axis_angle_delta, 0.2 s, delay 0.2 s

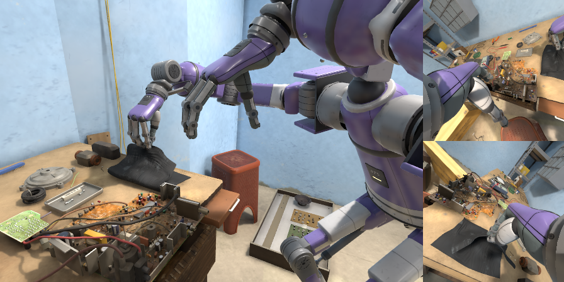R 618 -247 98, 7 7 -100, 71 70 10, 0, tips 16 38 125, 22 48 125, 4 47 125, -13 47 122. L 505 43 232, 0 0 -100, -100 0 0, 96, tips 15 12 123, 21 -106 124, 4 -106 125, -13 -107 122. Camera 649 414 353, -29 -89 -35, -95 31 2

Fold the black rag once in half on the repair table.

right position: -0.3 -0.3 -0.3; rotation: -0.69 0.72 0.00 5.6; thumb: 0.1 2.0 -0.8; index: -0.3 -1.1 -0.5; middle: 0.0 -0.5 -0.3; ring: 0.0 0.0 0.0
left position: 0.0 0.0 0.0
